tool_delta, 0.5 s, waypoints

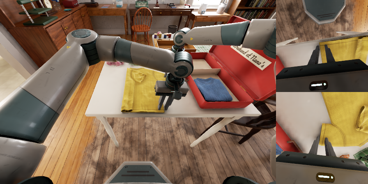R 206 461 556, -6 100 4, -85 -7 53, 24. L 130 460 303, -7 100 0, -100 -7 0, 24. Base. Head 0 48. Camera 476, 0 75 67, 100 0 0

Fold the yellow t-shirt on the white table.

R501499503501500499497 L500499503501500500497 B500500500
